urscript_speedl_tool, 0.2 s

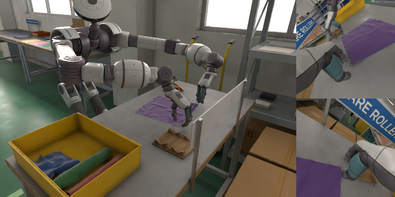R 172 575 969, -1 100 0, 69 1 -73, 44, tips 21 26 153, 30 90 155, 6 91 155. L 342 565 1223, -1 100 0, 51 0 86, 44, tips 22 -26 153, 30 -90 155, 6 -91 154. Base. Camera 1465, 0 42 91, 100 -1 0

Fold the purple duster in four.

speedl(in_tool([-0.016, -0.010, -0.073, 0.00, 0.00, -0.05]), a=5) # right
rq_move(148) # right
set_thumb([0.000, 0.000, 0.000]) # right
set_index([0.000, 0.000, 0.000]) # right
set_middle([0.000, 0.000, 0.000]) # right
speedl(in_tool([0.029, 0.028, -0.097, 0.00, 0.00, -0.54]), a=5) # left
rq_move(148) # left
set_thumb([0.000, 0.000, 0.000]) # left
set_index([0.000, 0.000, 0.000]) # left
set_middle([0.000, 0.000, 0.000]) # left
set_base([0.000, 0.000, 0.00])
